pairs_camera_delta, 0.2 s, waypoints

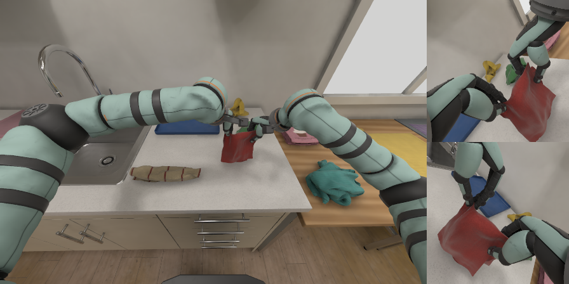R 133 -10 495, -18 72 67, -30 -69 66, 0, tips 14 35 103, 17 48 105, 3 47 104. L 49 -29 473, 15 70 70, -26 71 -65, 0, tips 13 -38 102, 19 -47 105, 4 -47 104. Base. Head 0 35. Camera 1364, 0 -73 -68

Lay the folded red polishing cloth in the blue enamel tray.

R: position x=+1 y=-7 z=-5 rotation rx=+2.1 ry=+1.4 rz=-0.9 thumb thumb_x=+3 thumb_y=+25 thumb_z=-14 index index_x=-1 index_y=-21 index_z=-10 middle middle_x=+1 middle_y=-8 middle_z=-4 | L: position x=+0 y=-6 z=+0 rotation rx=+0.2 ry=-0.1 rz=+0.0 thumb thumb_x=+4 thumb_y=-24 thumb_z=-13 index index_x=-3 index_y=+19 index_z=-9 middle middle_x=+0 middle_y=+9 middle_z=-4 | base forward=+0 left=-1 turn_left=+0.0
